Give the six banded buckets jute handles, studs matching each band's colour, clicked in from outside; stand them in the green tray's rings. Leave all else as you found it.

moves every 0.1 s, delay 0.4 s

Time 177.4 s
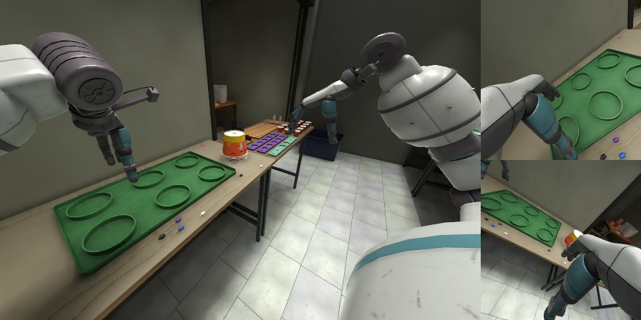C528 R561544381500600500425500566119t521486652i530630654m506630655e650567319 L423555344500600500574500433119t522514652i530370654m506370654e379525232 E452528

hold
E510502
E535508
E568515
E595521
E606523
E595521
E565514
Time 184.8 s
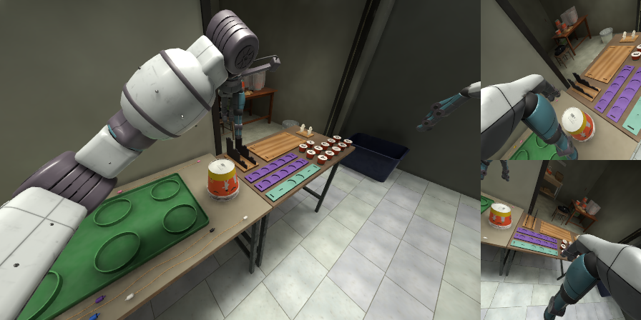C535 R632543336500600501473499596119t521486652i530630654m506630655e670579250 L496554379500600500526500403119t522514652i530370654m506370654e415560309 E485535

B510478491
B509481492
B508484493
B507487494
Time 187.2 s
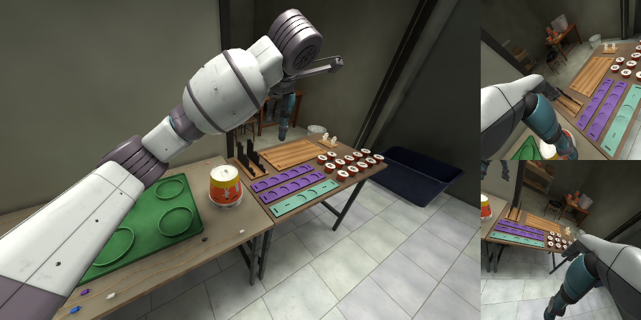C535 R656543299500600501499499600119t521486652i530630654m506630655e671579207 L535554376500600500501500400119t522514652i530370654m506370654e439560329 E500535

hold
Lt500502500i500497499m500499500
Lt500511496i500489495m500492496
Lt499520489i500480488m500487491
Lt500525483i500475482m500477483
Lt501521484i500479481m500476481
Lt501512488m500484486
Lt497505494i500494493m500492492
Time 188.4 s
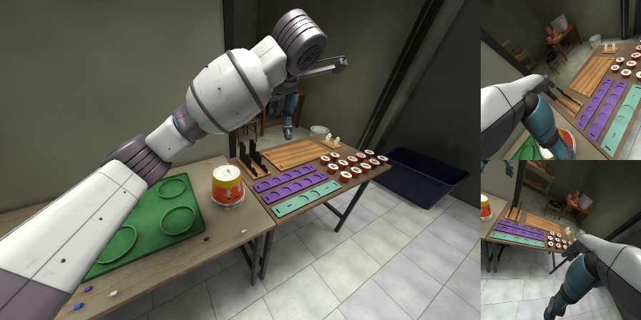C535 R656543298500600501499499600119t521486652i530630654m506630655e671579206 L536554376500600500500500400119t522543632i530341631m506341632e440560329 E500535

Ri503500500m502500500
Rm503500500
Ri503501500
hold
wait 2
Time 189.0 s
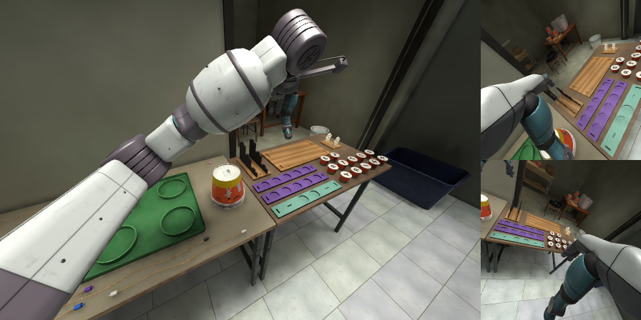C535 R656543298500600501499499600119t521486652i532629654m507630655e671579206 L536554376500600500500500400119t521544630i530340630m506340631e440560329 E500535

R496493502500500503500i500497501m500499500e503491497 L495495501500505500500t500499501i500501501m500500501e487490500
R489487505500501507500t500504501i500493501m500496500e505483496 L489491502500512500500t500495504i500505505m500504505e472481499
R475486511500501513500t500507501i500490501m500492500e505483500 L477497504500521500500i500506505m500505505e450481494
R462492517500502518500t500510501i500490500m500490500e503490503 L467511506500528500500t500495504i500506505m500505505e441499489
R452502523501502521500t500511501i500490500m500489500e501499503 L460530508499533499500t500496504i500506505m500506505e439524482
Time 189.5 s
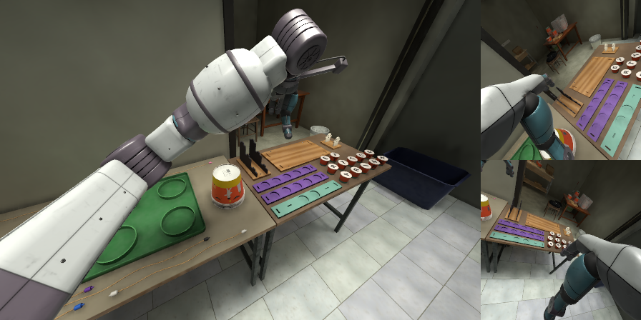C535 R656543298500600501499499600119t521486652i534630654m509630655e671578206 L536554376500600500499500400119t521544630i530340630m506340631e438559329 E500535

R446512526501502522500t500511500i500490500m500489500 L458545509499535499500t500496505i500504504
R446517526501502522500t500511500i500489500m500489500 L458551509499534499500i500501500m500501500
R447517524501502522500t500511500i500489500m500489500 L460550508499533499500t501500500i500500501m500501501
R446517523502502522500t500510500i500489500m500489500e495517501 L460551508499534499500t500499501i500501500
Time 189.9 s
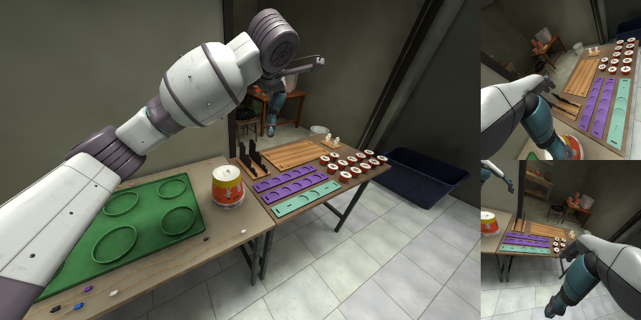C535 R643538304479598501501499600105t522495653i534618655m509621654e672573207 L526555378499600501467500406119t521539634i530346636m506345637e416558326 E500535

R444518524502502523500t500511500i500489500m500489500e494519502 L458552508499535499500t500493503i500506504m500504502e473534476
R442519526502502523500t500510500i500489500m500489500 L457553509499532500500t500501500i500501501m500501501e481533478
R441519527502502523500t500509500i500489500m500488500 L459552509499527500500t500500501
R441520526503503523500t500509500i500495500m500489500 L468543507499519500500t500504498i500497498
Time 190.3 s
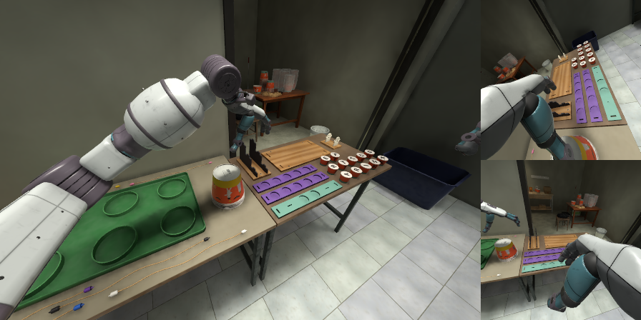C535 R619544314450587502504500600078t522508653i534605655m509608654e671577207 L509576381499600500425500434119t522537638i530348638m506348639e397574314 E500535

R441520525503503524500t500509500i500495500m500495500 L478532504500510500500t500501500i500499499
R441519525503503524500t500499500i500498500 L489518501500504500500
R441519525503503523500t501511498i499491499m500493498 L495507500
R448518522503503520500t500501500i500499500m500498500 L499501501
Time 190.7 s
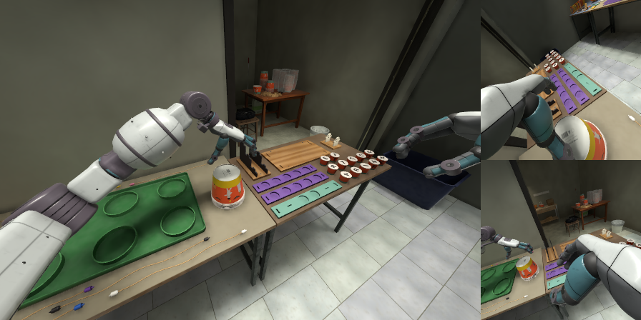C535 R593551325425566505507500600052t522520653i534591655m509594655e670582208 L491598385500600500404500472119t521535639i530350640m506349640e391585306 E500535

R457515518503502517500t500504500i500499500e502493516
R462513516503502515500t499499501i500503500e501497519
R463512515503502514500i500502500e494513525
R463512515502502513500e484537528
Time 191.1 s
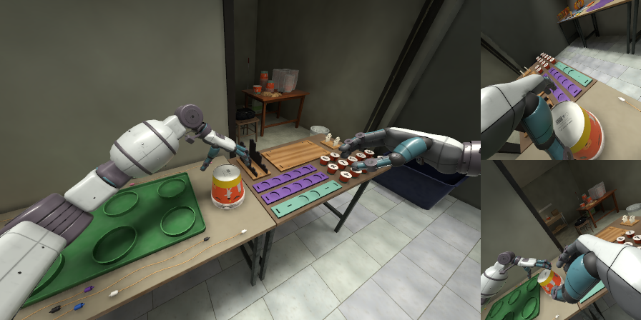C535 R567558336408538509510501600039t522527653i533586654m509587654e670581214 L487604386500600500403500478119t522535639i530350639m506349640e390587305 E500535

R462512516502502512500e477549530
R461514516502501511500e472553530
R459519516502501509500e463560528
R460523516501501507500
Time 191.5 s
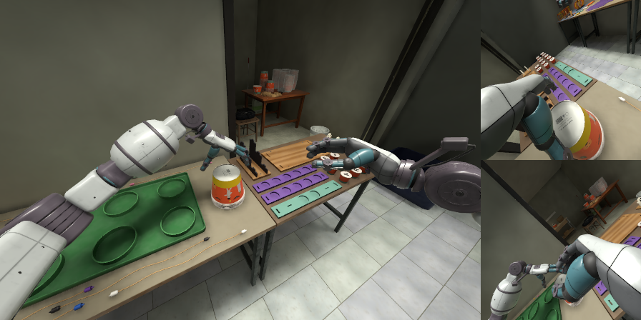C535 R551563343402517512512500599039t521528654i533588655m509588654e667587224 L487605386500600500403500478119t522536639i530350639m506349640e390587305 E500535

R469522512
R481519507
R493511503
hold
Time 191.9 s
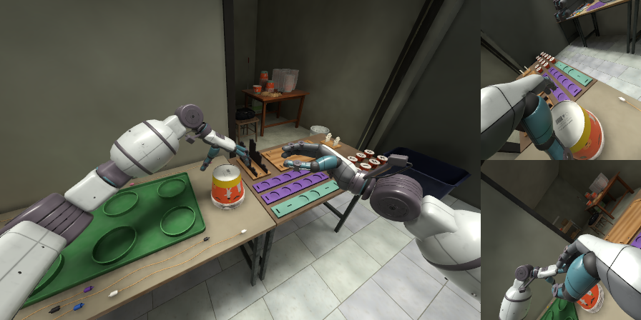C535 R534569349401502513513500599040t521528654i533588655m509588654e653610236 L487604386500600500403500478119t522536639i530350639m506349640e390587305 E500535

hold
hold
hold
R499500500500500501500
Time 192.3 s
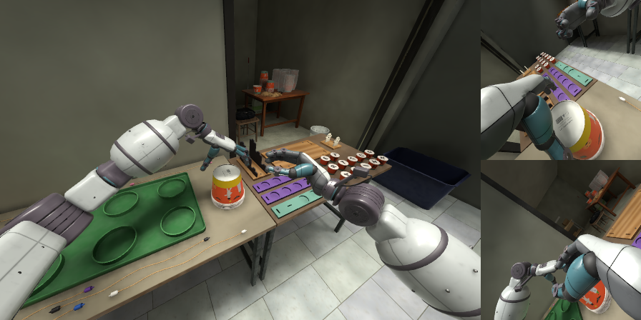C535 R527576352401500514514500599040t521528654i533588655m509588654e647618238 L487605386500600500403500477119t522536639i530350639m506349640e390587305 E500535

L500502500t500496502i500503503m500504503
R500500500500500500500 L501505501t500495503i500504504m500505504
L502510502500499500500i500505504m500505504
L502516503t500497501i500506504m500505504
L501519503i500506504m500505504
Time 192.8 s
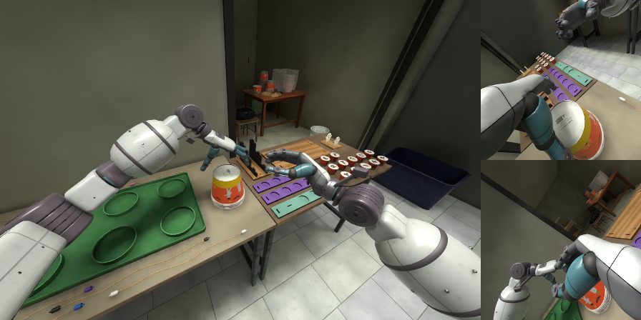C535 R527576352401500514514500599040t521528654i533588655m509588654e646618237 L487605386500600500403500477119t522536639i530350639m506349641e390587305 E500535

L501518502t500499500m500505504
L501513500t500497502i500504503m500505503
L500508499t500496503i500504503m500506503
L500503500t500495503i500505503m500505503
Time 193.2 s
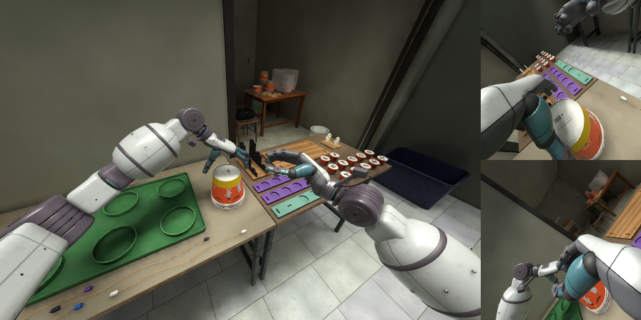C535 R527576352401500514514500599040t521528654i533588655m509588654e646618238 L487610387500600500403500477119t522530642i530356644m506355646e390590304 E500535

Lt500495503i500505503m500505503
Li500505503m500504503
L500500500t500497502i500504503m500505503
Lt500496502i500505503m500505502
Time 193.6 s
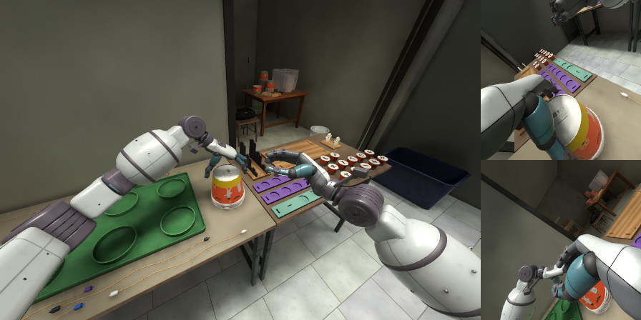C535 R527576352401500514514500599040t521528654i533588655m509588654e646618237 L487615387500600500403500477119t522527644i530361648m506362650e391592303 E500535

Lt500496502i500506503m500505501
Lt500495503i500507503m500505501
Li500502501
Lt500496502m500506500
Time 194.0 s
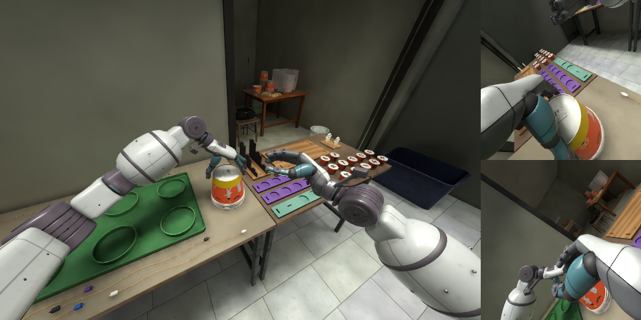C535 R527576352401500514514500599040t521528654i533588655m509588654e646618237 L487615387500600500403500477119t522522647i530366652m506368654e391592303 E500535

Lt500495502i500498499
Lt500499500i500499500m500499500
Lt500496501i500502500m500500501
Lt500493502i500505502m500502501
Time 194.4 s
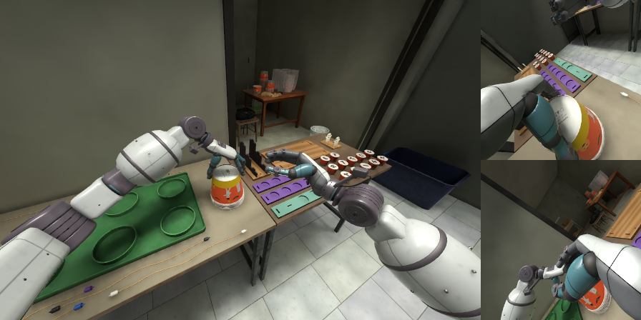C535 R527576352401500514514500599040t521528654i533588655m509588654e646618238 L487615387500600500403500477119t521517650i530371654m506373655e391592303 E500535

Lt500492502i500506502m500504500
Lm500505500
Lt500488504i500510502m500510500
Lt500487504m500508500
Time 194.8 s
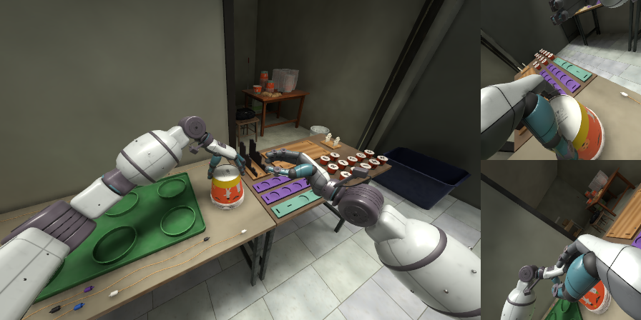C535 R527576352401500514514500599040t521528654i533588655m509588654e646618238 L487615387500600500403500477119t522514651i530372654m506373655e391592303 E500535

hold
Lt500485504i500505501m500504500
Lt500488504i500503500m500503500
hold
